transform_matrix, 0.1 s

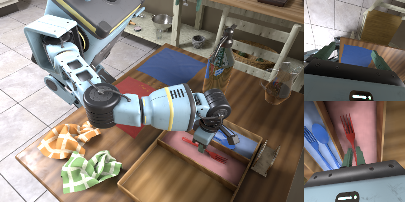R 646 -296 784, -1 -1 -100, -23 -97 1, 13. L 370 362 981, 0 0 -100, 97 -26 0, 110. Base. Camera 657 -763 1446, -28 65 -71, 92 39 0
right matrix: 0.972 -0.233 -0.006 0.646 -0.233 -0.972 -0.009 -0.296 -0.004 0.010 -1.000 0.784; gripper: 0.013
left matrix: 0.258 0.966 -0.004 0.370 0.966 -0.258 0.003 0.362 0.002 -0.005 -1.000 0.981; gripper: 0.110
base: 0.000 0.000 0.000

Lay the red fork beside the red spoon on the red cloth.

right matrix: 0.972 -0.233 -0.006 0.646 -0.234 -0.972 -0.009 -0.296 -0.004 0.010 -1.000 0.804; gripper: 0.010
left matrix: 0.261 0.965 -0.005 0.370 0.965 -0.261 0.004 0.362 0.003 -0.006 -1.000 0.981
